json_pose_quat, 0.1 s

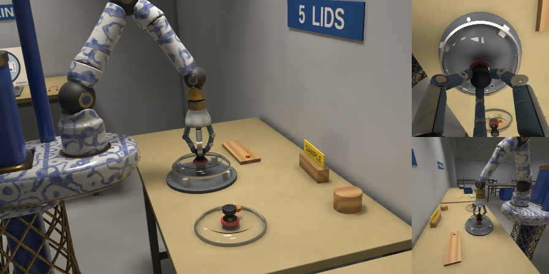R 435 5 107, -1 0 -100, 72 -70 0, 32, tips 0 -24 147, 22 13 147, -20 10 146. Base. Camera 77 -1407 667, 25 91 -33, 96 -28 -7
{"arm": {"position": [0.435, 0.005, 0.107], "rotation": [0.000, -0.921, -0.389, 0.003], "gripper": 0.032, "thumb": [0.000, -0.024, 0.147], "index": [0.022, 0.013, 0.147], "middle": [-0.020, 0.010, 0.146]}, "base": [0.000, 0.000, 0.000]}

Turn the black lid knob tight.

{"arm": {"position": [0.437, 0.005, 0.107], "rotation": [0.001, -0.987, -0.159, -0.001], "gripper": 0.018, "thumb": [0.000, -0.009, 0.141], "index": [0.005, 0.003, 0.139], "middle": [-0.005, 0.002, 0.138]}}
